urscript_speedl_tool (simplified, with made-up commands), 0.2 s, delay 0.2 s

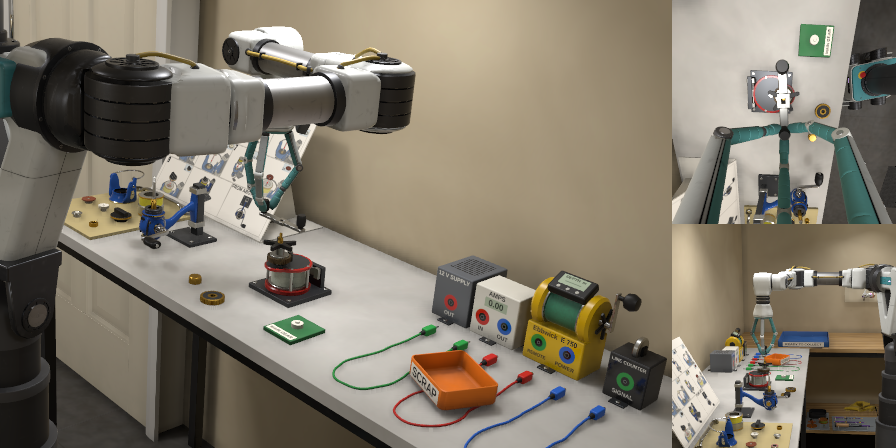R -83 544 1620, 0 100 0, -96 0 -30, 12, tips 0 -11 198, 11 7 199, -11 7 198. Base. Camera 715, 3 33 94, 100 -9 0

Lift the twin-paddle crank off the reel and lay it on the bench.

speedl(in_tool([0.063, -0.205, 0.000, -0.02, 0.06, 0.12]), a=5)
rq_move(236)
set_thumb([0.000, 0.000, 0.000])
set_index([-0.005, -0.005, 0.000])
set_middle([0.005, 0.000, 0.000])
set_base([0.000, 0.000, 0.00])
